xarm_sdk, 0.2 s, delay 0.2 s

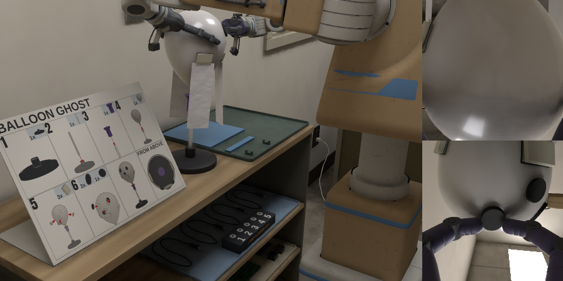R 543 -118 376, 3 100 7, -100 4 -5, 20, tips 0 -18 130, 0 18 131. L 544 -10 360, 1 -86 -51, 100 1 0, 126, tips 0 89 136, 0 -87 138. Base. Camera -241 1013 560, 53 -77 -36, -82 -57 0
right.set_servo_cartesian([543.2, -118.3, 376.4, -33.0, 85.1, 55.1])
right.set_gripper_position(133)
right.move_thumb(0.0, -18.4, 129.7)
right.move_index(0.0, 17.9, 131.0)
left.set_servo_cartesian([544.4, -10.5, 359.5, 179.9, 59.2, 90.6])
left.set_gripper_position(850)
left.move_thumb(0.0, 89.3, 136.2)
left.move_index(0.0, -86.9, 138.0)
base.move(0.0, 0.0, 0.0)

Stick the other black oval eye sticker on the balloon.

right.set_servo_cartesian([543.0, -116.7, 375.3, -33.3, 85.1, 54.7])
right.set_gripper_position(246)
right.move_thumb(0.0, -29.0, 130.7)
right.move_index(0.0, 29.8, 132.3)
left.set_servo_cartesian([544.2, -12.0, 359.0, 180.1, 59.2, 90.7])
left.move_thumb(0.0, 98.7, 128.4)
left.move_index(0.0, -97.7, 131.7)
base.move(0.0, 0.1, 0.0)
